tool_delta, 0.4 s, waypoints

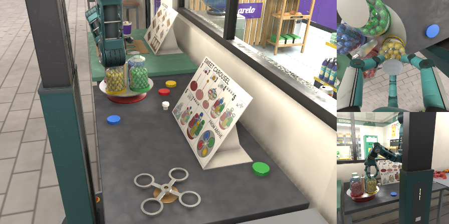R -252 510 1371, 0 100 0, -70 0 -71, 43, tips 0 -30 152, 26 15 153, -25 15 152. Base. Camera 706, 0 49 87, 100 -1 0

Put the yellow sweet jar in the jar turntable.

R507497472499500501510t500494500i506504500m495504500 B500500500
